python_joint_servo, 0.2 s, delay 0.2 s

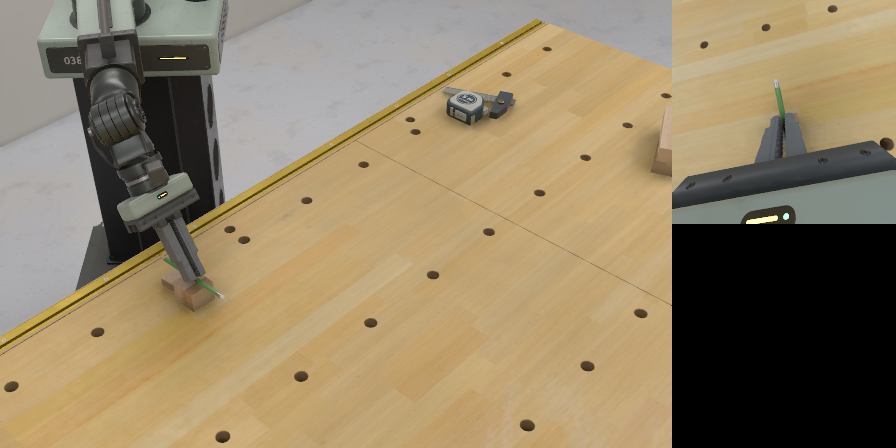R joints -12 58 19 -63 -37, 715 217 61, 39 38 -84, 70 -71 0, 7. Torso joints 656. Camera 1838 432 1058, -78 1 -63, 2 100 -1
arm.servo_j([-0.209, 0.058, 0.335, -1.095, -0.649])
arm.gripper.move(0.007)
torso.move(0.656)

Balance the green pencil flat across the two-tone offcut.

arm.servo_j([-0.219, 0.068, 0.298, -1.132, -0.624])
arm.gripper.move(0.000)
